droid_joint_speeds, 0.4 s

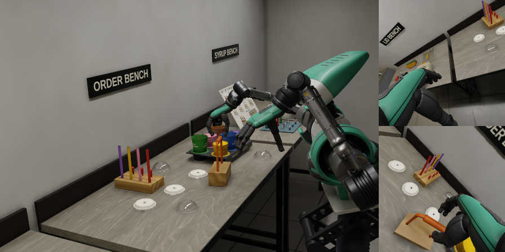R joints 115 71 -78 121 -105 87 -125, 506 -255 229, 0 0 -100, 99 -12 0, 44, tips 15 18 125, 24 76 126, 6 76 125, -10 40 66, -21 39 60. L joints -37 87 108 118 101 -109 27, 341 386 367, 0 0 -100, -100 0 0, 96, tips 15 12 123, 21 -106 124, 4 -106 125, -13 -107 122, -28 -104 102. Torso joints 172. Base. Camera 378 1559 751, 14 -96 -26, -99 -13 -5

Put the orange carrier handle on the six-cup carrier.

[-0.10, 0.05, -0.05, 0.07, -0.10, -0.10, 0.04, 0.54, 0.000, 0.000, 0.000, 0.000, 0.000, 0.000, 0.000, 0.000, 0.000, 0.000, 0.000, 0.000, 0.000, 0.000, 0.000, 0.00, 0.00, 0.00, 0.00, 0.00, 0.00, 0.00, 0.00, 0.000, 0.000, 0.000, 0.000, 0.000, 0.000, 0.000, 0.000, 0.000, 0.000, 0.000, 0.000, 0.000, 0.000, 0.000, 0.000, 0.000, 0.000, 0.000]
